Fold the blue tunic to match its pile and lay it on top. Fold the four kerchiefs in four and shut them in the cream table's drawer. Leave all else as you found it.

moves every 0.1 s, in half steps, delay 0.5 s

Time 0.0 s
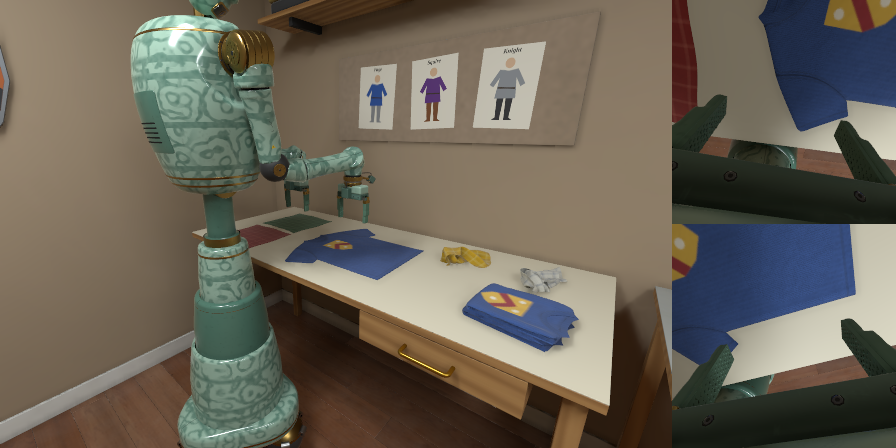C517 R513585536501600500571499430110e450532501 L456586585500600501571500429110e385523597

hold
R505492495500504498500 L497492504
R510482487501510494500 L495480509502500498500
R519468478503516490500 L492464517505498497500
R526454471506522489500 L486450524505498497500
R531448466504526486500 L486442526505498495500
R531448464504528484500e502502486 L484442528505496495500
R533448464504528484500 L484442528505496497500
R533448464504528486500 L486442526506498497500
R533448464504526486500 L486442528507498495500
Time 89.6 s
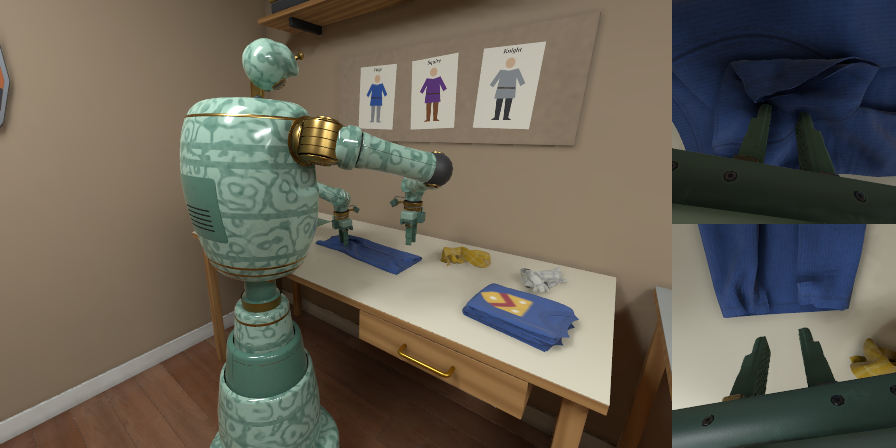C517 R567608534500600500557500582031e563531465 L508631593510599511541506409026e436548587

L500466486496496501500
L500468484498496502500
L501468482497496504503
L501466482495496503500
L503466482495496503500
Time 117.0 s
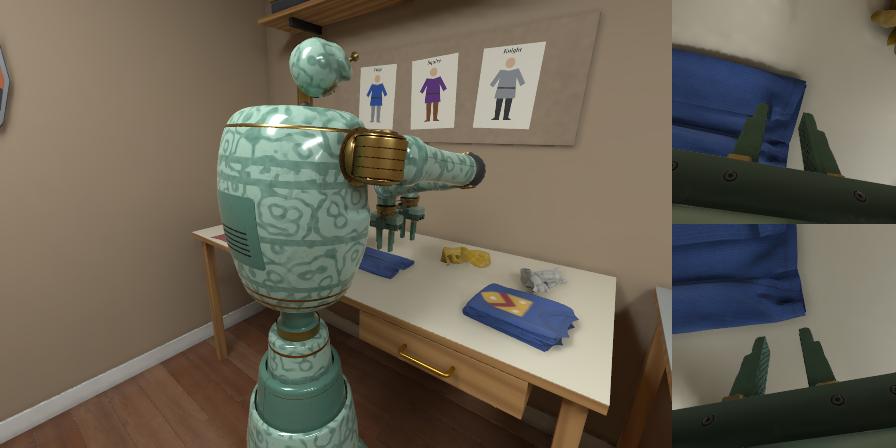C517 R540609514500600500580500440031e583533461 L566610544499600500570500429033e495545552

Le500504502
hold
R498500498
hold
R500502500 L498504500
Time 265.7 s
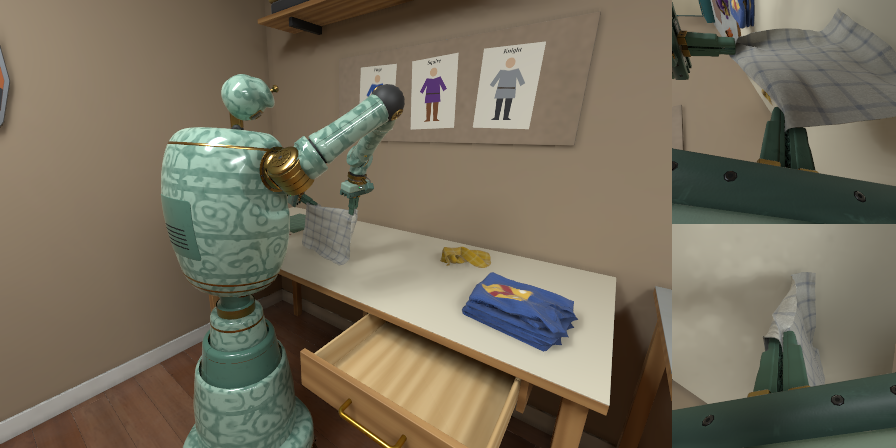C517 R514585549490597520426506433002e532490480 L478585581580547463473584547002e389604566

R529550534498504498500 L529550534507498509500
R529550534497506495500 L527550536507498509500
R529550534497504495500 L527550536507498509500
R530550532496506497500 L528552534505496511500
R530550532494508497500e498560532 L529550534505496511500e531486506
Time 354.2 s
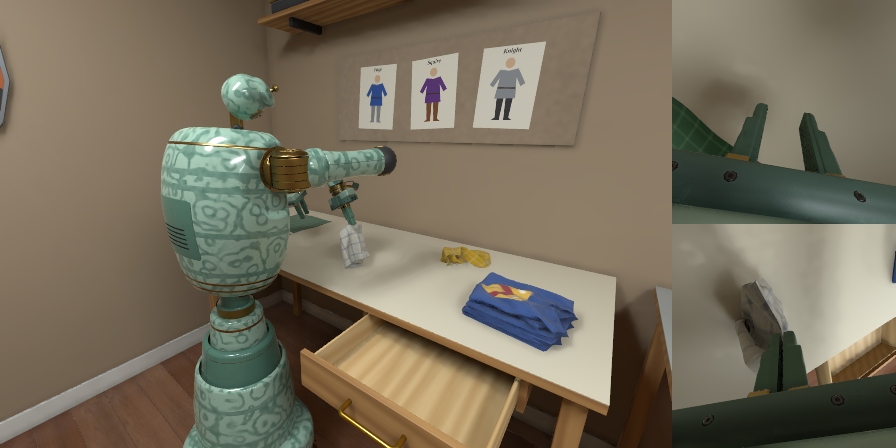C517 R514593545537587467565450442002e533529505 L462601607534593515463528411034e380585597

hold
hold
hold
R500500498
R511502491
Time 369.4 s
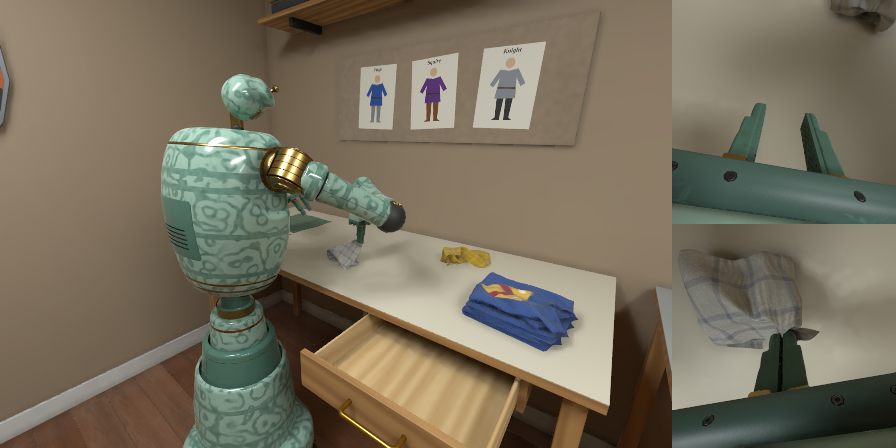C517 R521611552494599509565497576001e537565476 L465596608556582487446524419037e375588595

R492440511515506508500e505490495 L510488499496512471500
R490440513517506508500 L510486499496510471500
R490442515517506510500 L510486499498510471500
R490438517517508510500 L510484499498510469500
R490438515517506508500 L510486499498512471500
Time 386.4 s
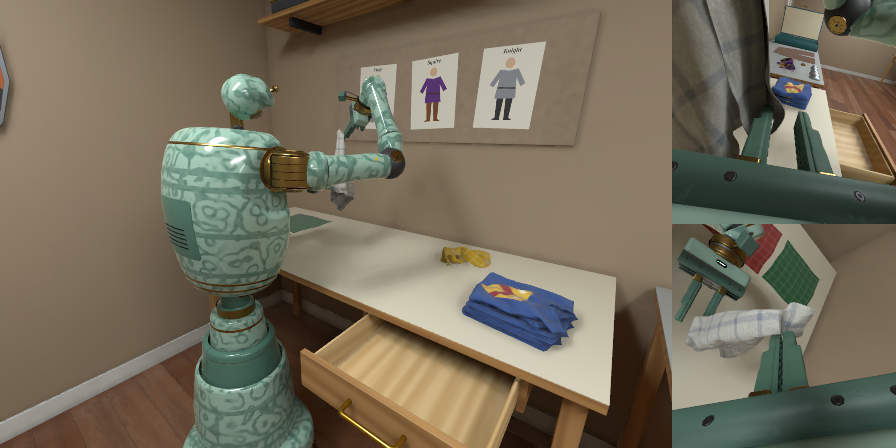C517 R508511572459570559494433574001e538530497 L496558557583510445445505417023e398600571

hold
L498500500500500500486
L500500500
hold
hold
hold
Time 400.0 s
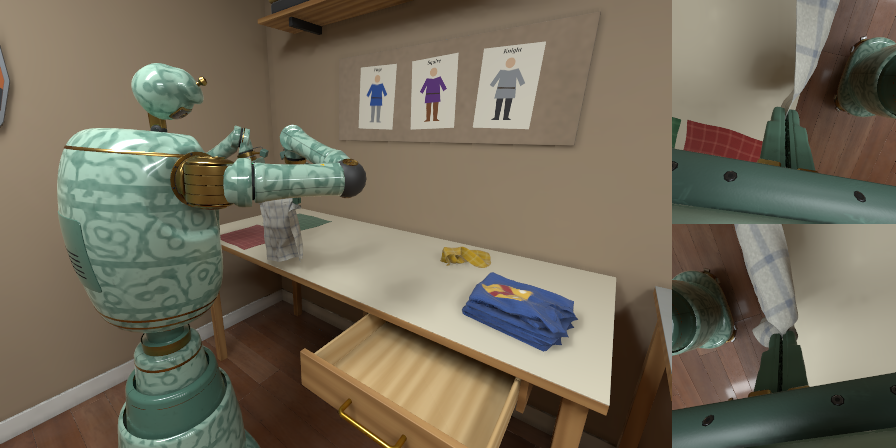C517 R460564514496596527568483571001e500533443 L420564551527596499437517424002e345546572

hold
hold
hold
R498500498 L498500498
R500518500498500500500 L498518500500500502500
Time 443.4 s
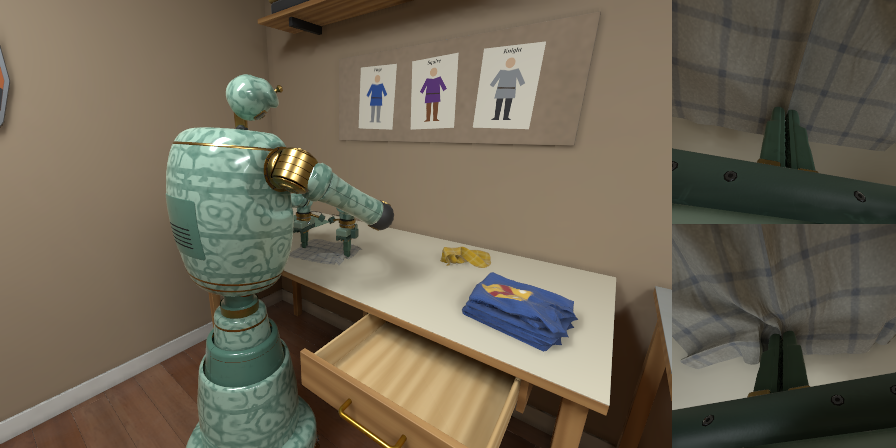C517 R509632562501600501547499588002e531570493 L462633590500600500452500412002e390582601

R481444475498506500500 L484444482500508500500
R474450466500506500500 L480450473498508500500
R470456457500508500500 L476456468500508502500
R466458455498508502500 L472458466500508502500
R466458455498508502500 L474458466500506502500e500474514
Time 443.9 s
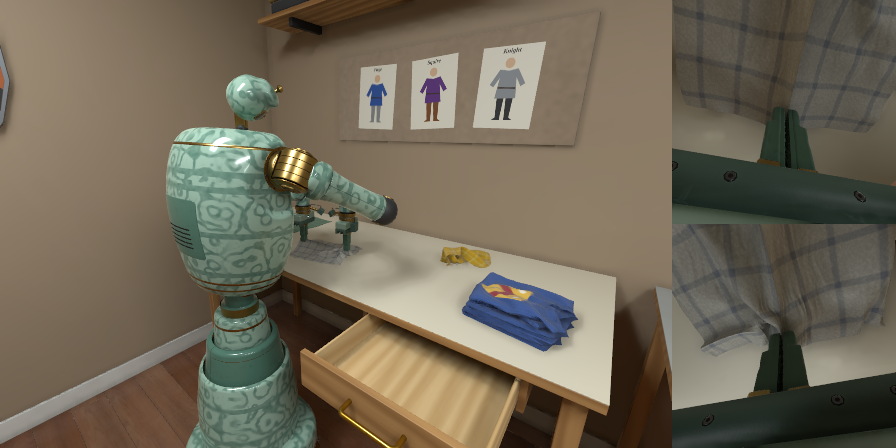C517 R508621560500600500551500586002e535563493 L461621589500600500449500414002e391575607

R466458455498506500500 L474458468498506502500
R464458455498506500500 L474456466498508500500
R464458455500508502500 L472458466500508500500
R466458457500508502500 L474460466500506502500
R473466464498506500500 L480468473500506502500
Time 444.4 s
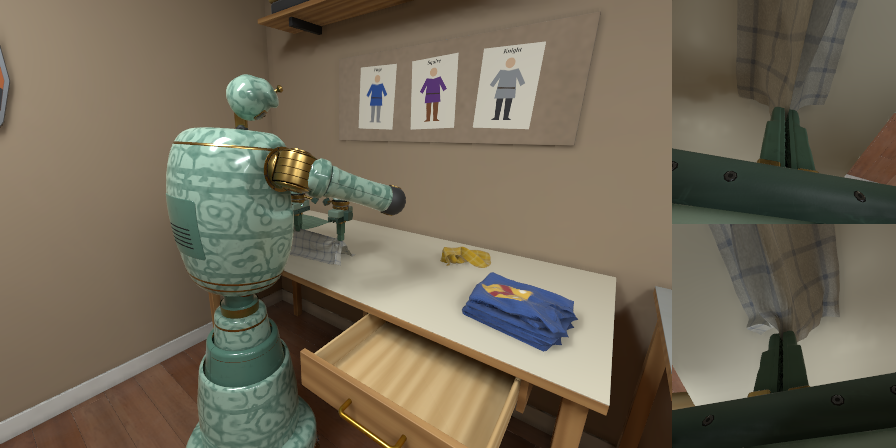C517 R500608550500600500557500582002e540554490 L455609581500600500443500418002e390567612

R481476475498504500500 L484476482
R490488488 L491486491
R497496495
hold
hold
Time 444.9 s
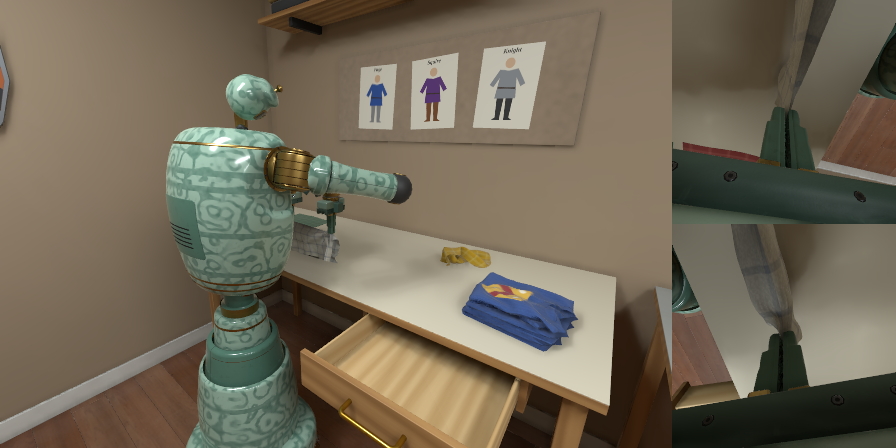C517 R491597538500600500562500578002e543545488 L448597572500600500438500422002e392558616

hold
hold
L500500500500502500500
hold
hold
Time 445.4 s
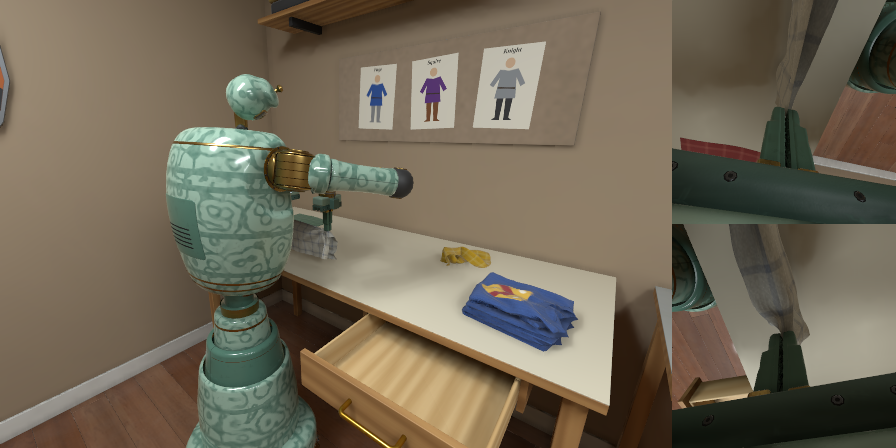C517 R489595536500600499563501577002e544543488 L446595571500600500437500422002e393556616

hold
hold
hold
hold
hold
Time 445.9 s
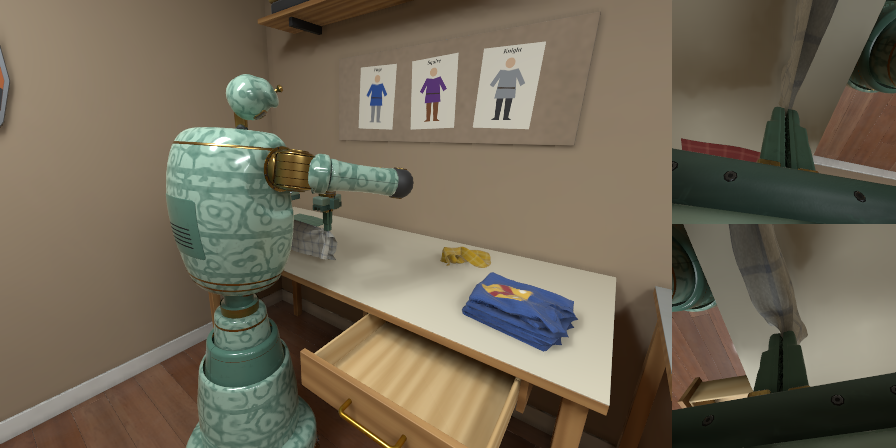C517 R489595536500600499563501578002e544543488 L447595571500600500437500423002e393556616

hold
hold
hold
hold
hold
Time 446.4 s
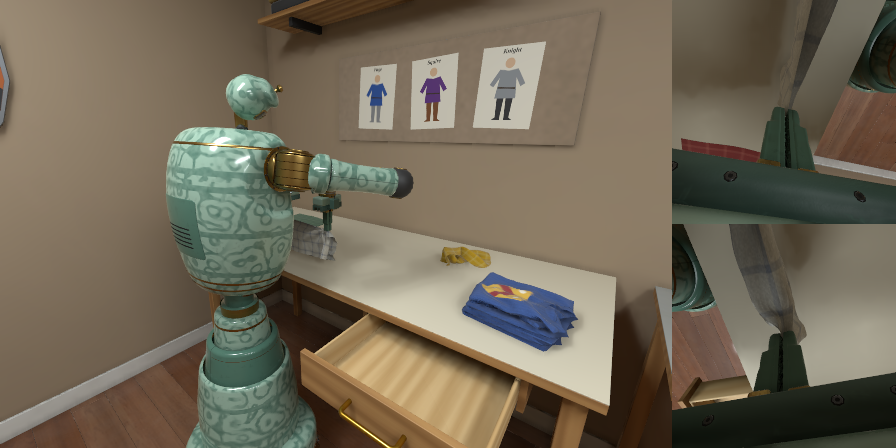C517 R489595536500600499563501578002e544543488 L447595571500600500437500423002e393556616

hold
hold
hold
hold
hold
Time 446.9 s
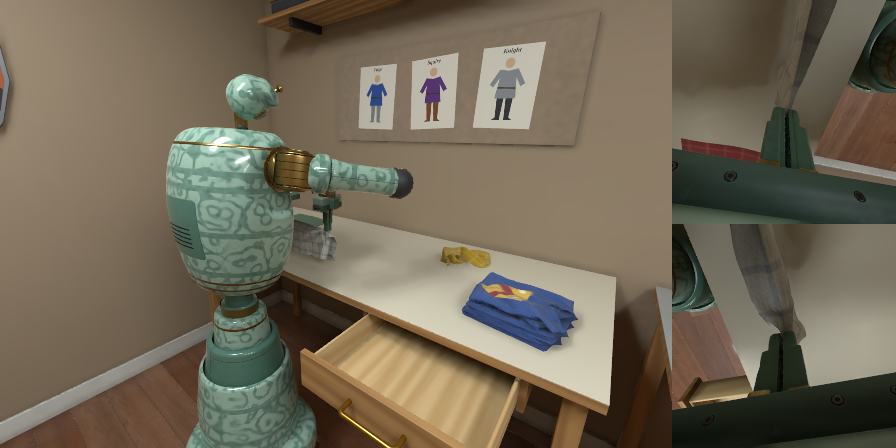C517 R489595536500600499563501578002e544543488 L447595571500600500437500423002e393556616

R498506498495502503500e498514500 L498506498494500503500
R496516497491502509500 L500516498489502509500
R495524495484504516500 L502524500484504514500
R495530495479504519500 L502530502479506517500e498530488
R500534502479504517500 L505534507477504517500
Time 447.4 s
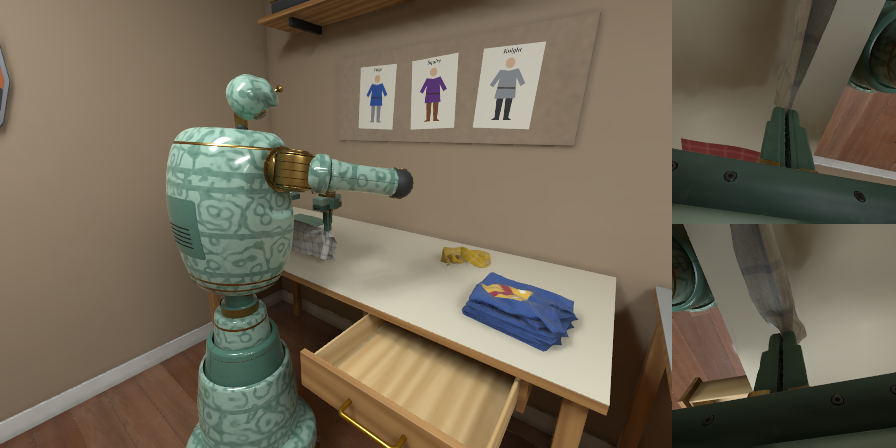C517 R489595536500600499563501578002e544543488 L447595571500600500437500423002e393556616

R507536509480504515500 L510536512480502515500
R514538516482502514500 L518536519484502514500
R519538521486500514500 L521536523486500512500
R523538525486500512500 L523538525486500512500
R525538526486500512500 L522538527486500512500
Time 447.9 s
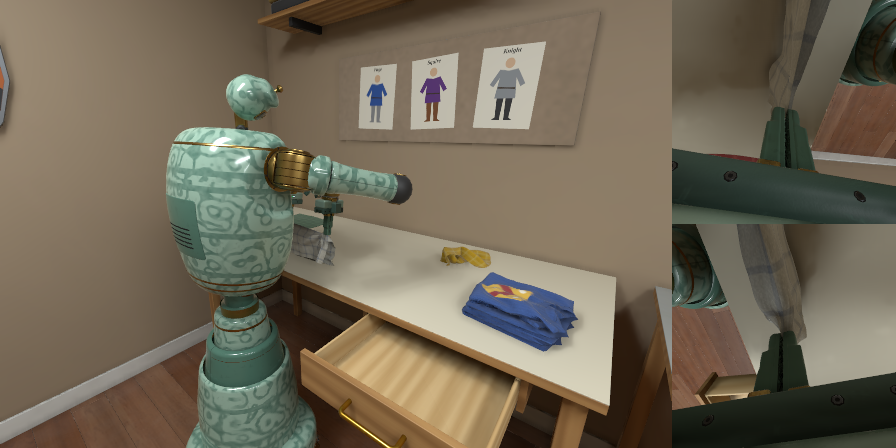C517 R489600535489599488564516575002e543549488 L447600571490599488435484425002e392561615

R524536528488500512500 L522538527486500512500
R524536528488500512500 L524538528486500510500
R524536528486500510500 L524534528488500510500e535516479
R524534528486500510500 L526532528488500510500
R526532530488500510500 L526534528488500510500
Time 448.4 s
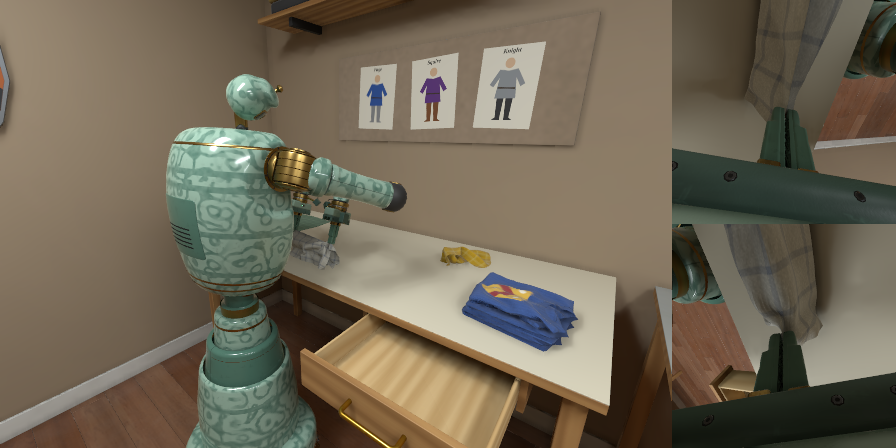C517 R493611540475593472561538570002e539555492 L452611576476593472438463431002e395567611

R528532532488502510500 L528532532488500510500
R528530532489500509500 L530530532491500509500
R528528532491500507500 L530528532493500507500
R524520528495500503500 L524520528495500505500
R517512521 L518514519
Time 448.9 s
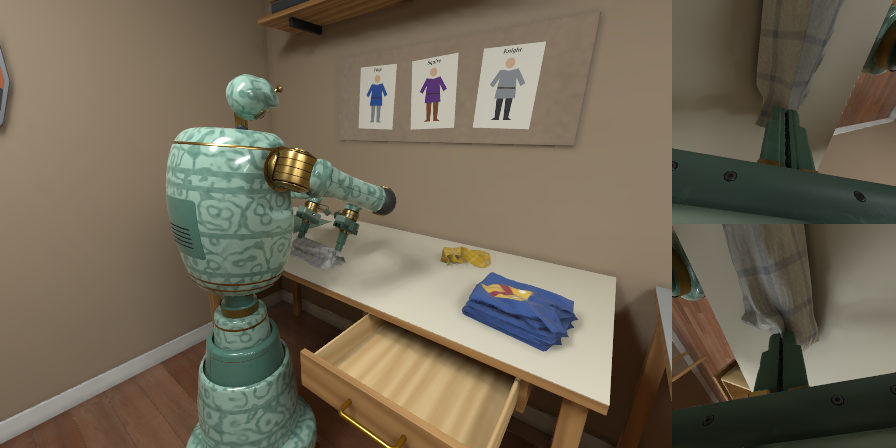C517 R500622549464583459555555563002e531561503 L459622585464584458444445438002e408570605

R509506511500500500500 L509506509
hold
L500498500500500500500
R500498498500500498500
hold
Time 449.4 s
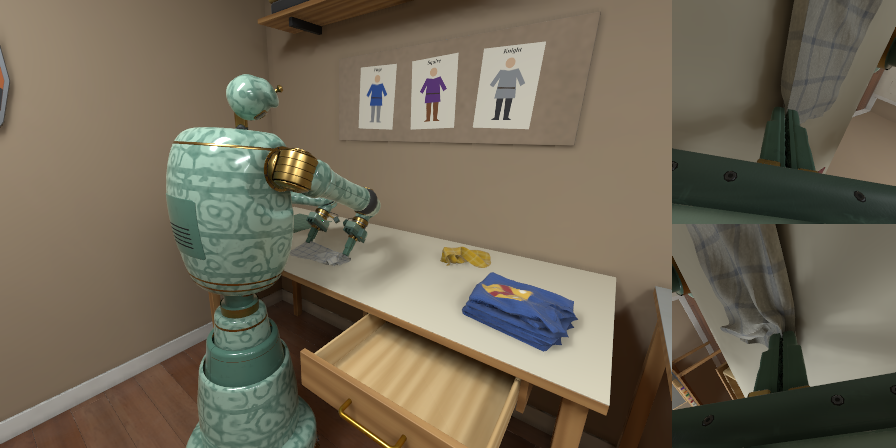C517 R508629557457577452550564558002e518563517 L466629593458576451449435443002e424569596

R500500500
R500500500
hold
R500498500500500500506
hold
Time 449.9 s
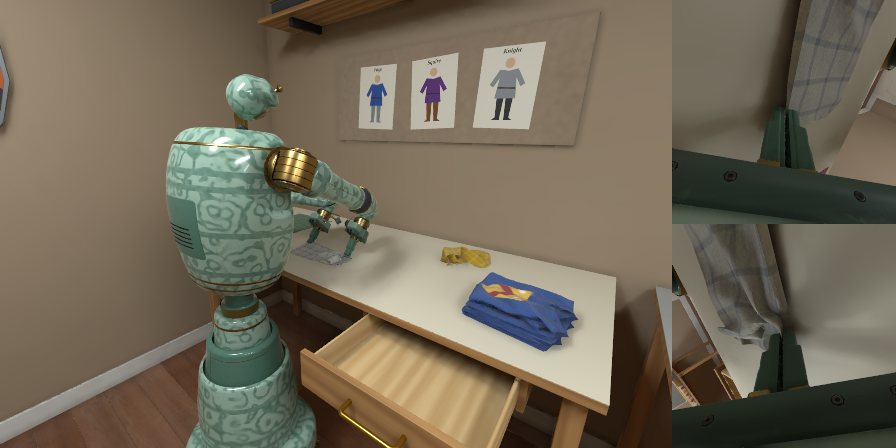C517 R508630558457577452551564557002e517563518 L467630594458577451449436443002e425568595

hold
hold
R498500498500500500507
hold
hold
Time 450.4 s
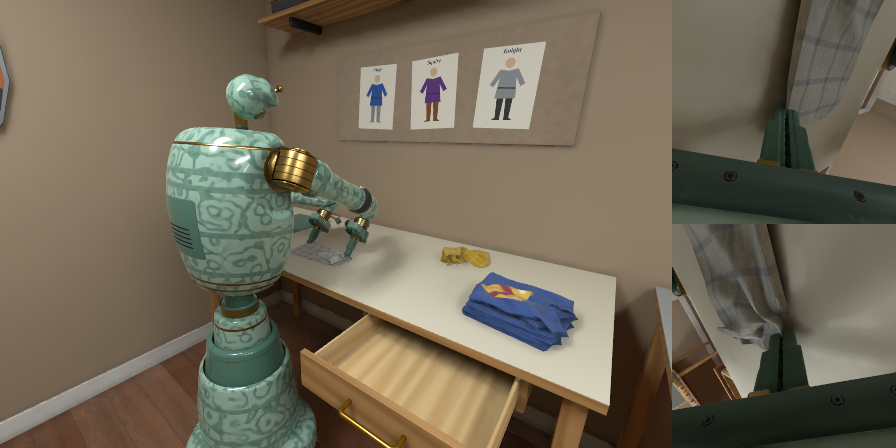C517 R508630558457577452551564557002e516563518 L467630594458577451449436443002e425568595

hold
R509490509502500498500
R520480519505500495503
R519468523510504485500
R516458518515510478500
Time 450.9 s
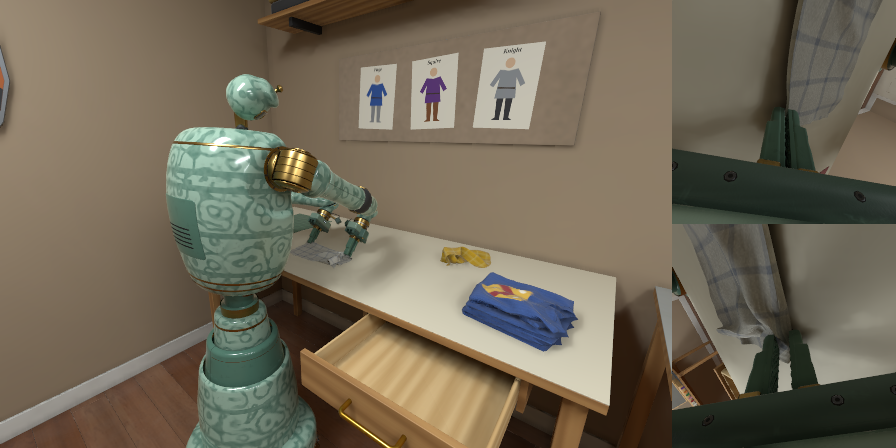C517 R508630558457577452551564557012e516563518 L467630594458577451449436443002e425568595

R507458507516516476500
R498466500511522479500
R489476494506528483500
R483486490504532486500
R482488485504532488500
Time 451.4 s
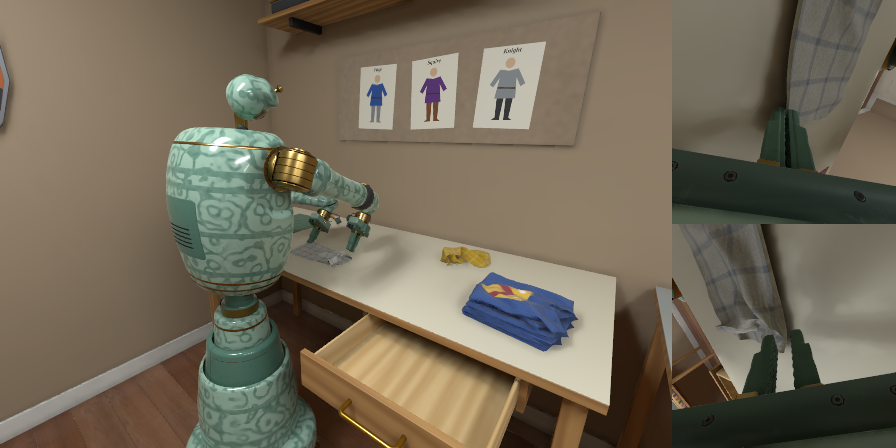C517 R512625562463582457557557560015e518560518 L467630594458577451449436443002e425568595

R484488488502532488500
R484490488502534486500
R482490487502534486497
R482490487502534488500
R484488488504532488500
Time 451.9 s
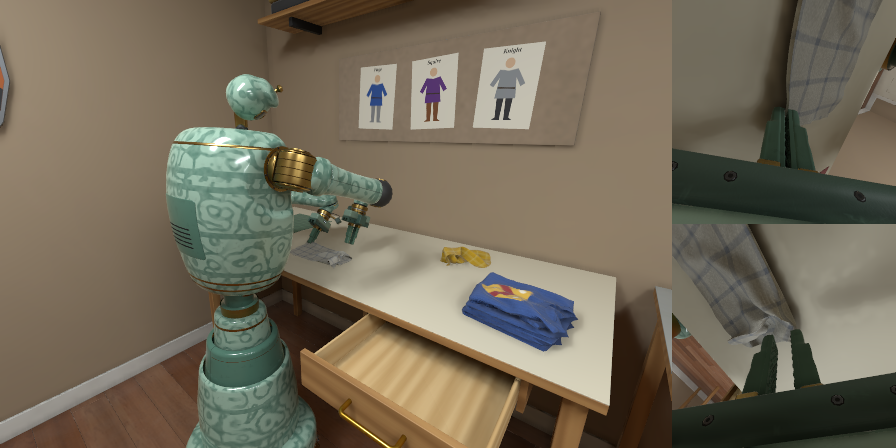C517 R509617560470592474581539544015e533554504 L467630594458577451449436443002e425568595

R486488488504532488500
R486490486502532488500
R484490486502534486500
R484488488502534486500
R484488488502532488500
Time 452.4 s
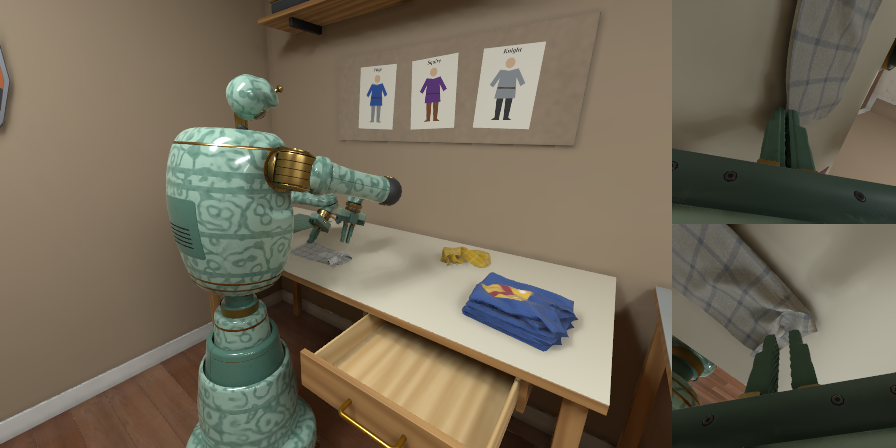C517 R505615557476596485595526517012e538551497 L467630594458577451449436443002e425568595

R486488486502534486503
R486490486502534486500
R486488486502534486495
R484488486502532488500
R486488486502532488500
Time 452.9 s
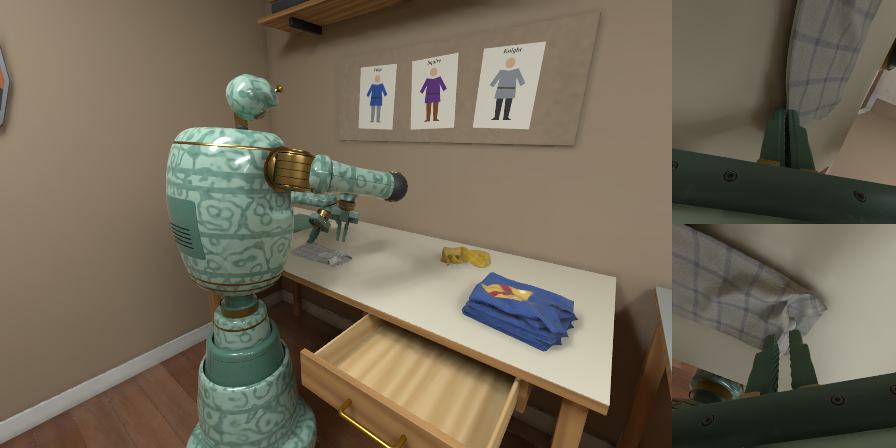C517 R501612554484598493598515489012e541547494 L467630594458577451449436443002e425568595

R490492488501526490500
R491494491501518492500
R495496495501510496500
hold
R500498500500500500500
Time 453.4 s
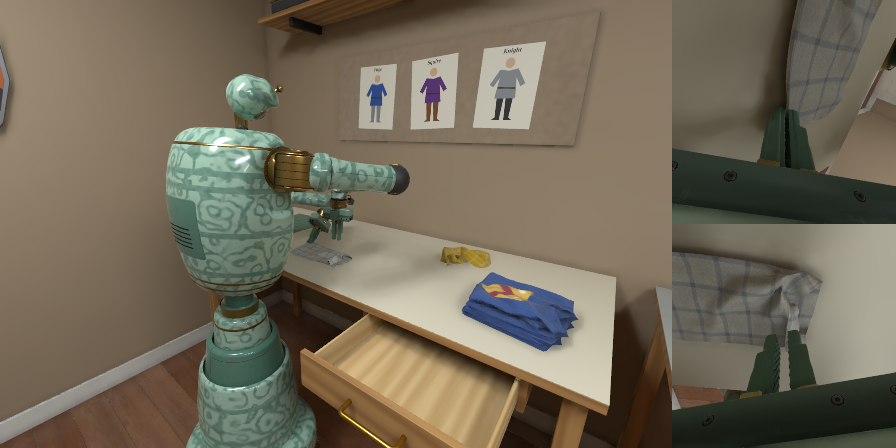C517 R497609550495600499591504459010e542542494 L467630594458577451449436443002e425568595

hold
R498500500500500500503
R489508507500504500500e495514509
R480518513500508500494
R469530522500512500500
R460538529500514498489
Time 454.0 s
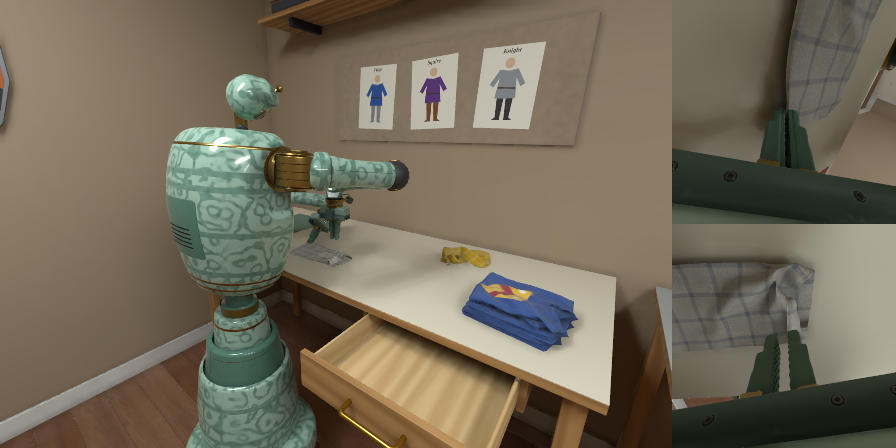C517 R496608549500600500586500448010e542539495 L467630594458577451449436443002e425568595

R457540530500516498500
R458542528502516500500
R467550520502512500500
R480556511
R489548505
